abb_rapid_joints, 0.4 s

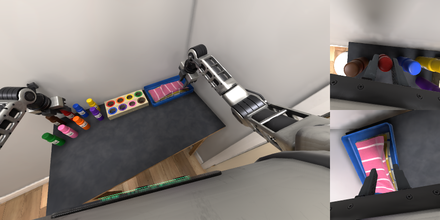R joints 44 23 -31 75 -144 88 -83, 580 -223 875, 28 7 -96, -93 -24 -29, 36. L joints 30 48 -25 78 46 -71 16, 536 427 844, 38 6 -92, 14 -99 0, 28. Torso joints 451. Base. Head -12 55. Camera 111 -15 1313, 56 -12 -82, -21 -98 0
T_ROB_R: MoveAbsJ [43.6,23.0,-30.8,74.9,-144.2,88.2,-83.2], vmax, fine, tool0;
T_ROB_R: g_MoveTo 36.3;
T_ROB_L: MoveAbsJ [30.0,47.6,-25.4,77.8,46.1,-71.2,16.3], vmax, fine, tool0;
T_ROB_L: g_MoveTo 28.5;
Set_torso [451.0];
Set_base [0.0,0.0,0.0];
Set_head [-11.9,55.0];

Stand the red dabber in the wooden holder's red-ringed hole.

T_ROB_L: MoveAbsJ [33.8,50.6,-23.5,83.6,48.6,-79.6,17.8], vmax, fine, tool0;
T_ROB_L: g_MoveTo 23.9;
Set_head [-12.0,55.0];
